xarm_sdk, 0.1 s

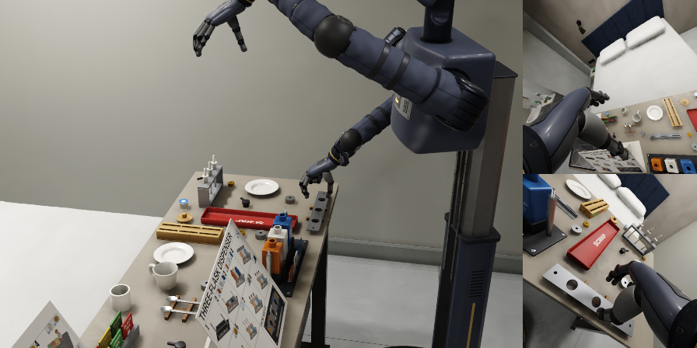R 268 -366 81, 0 0 -100, 96 -27 0, 55, tips 15 12 125, 24 82 126, 6 82 125, -10 41 66, -21 39 59. L 589 -109 677, 0 0 -100, -100 0 0, 96, tips 15 12 123, 21 -106 124, 4 -106 125, -13 -107 122, -28 -104 102. Base. Camera 710 1638 1183, -11 -89 -45, -99 13 -2
right.set_servo_cartesian([267.8, -366.4, 81.4, 179.8, 0.0, 74.2])
right.set_gripper_position(490)
right.move_thumb(15.4, 11.8, 124.6)
right.move_index(23.6, 82.0, 125.6)
right.move_middle(6.5, 82.2, 125.2)
right.move_ring(-9.8, 40.6, 66.1)
right.move_little(-21.1, 39.1, 59.4)
left.set_servo_cartesian([588.6, -109.4, 677.4, 180.0, 0.0, -90.0])
left.set_gripper_position(850)
left.move_thumb(15.0, 12.0, 123.1)
left.move_index(21.1, -105.7, 124.2)
left.move_middle(4.0, -106.2, 125.3)
left.move_ring(-12.6, -106.9, 121.5)
left.move_little(-28.2, -104.4, 102.2)
base.move(0.0, 0.0, 0.0)

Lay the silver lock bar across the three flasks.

right.set_servo_cartesian([262.1, -372.6, 61.3, 180.2, 0.4, 69.7])
right.set_gripper_position(493)
right.move_thumb(15.5, 11.5, 124.6)
right.move_index(23.6, 82.1, 125.6)
right.move_middle(6.5, 82.3, 125.3)
right.move_ring(-9.8, 40.5, 65.4)
right.move_little(-20.5, 38.6, 59.6)
left.set_servo_cartesian([589.9, -109.7, 676.8, 180.0, 0.0, -90.0])
base.move(-0.1, 0.0, 0.0)
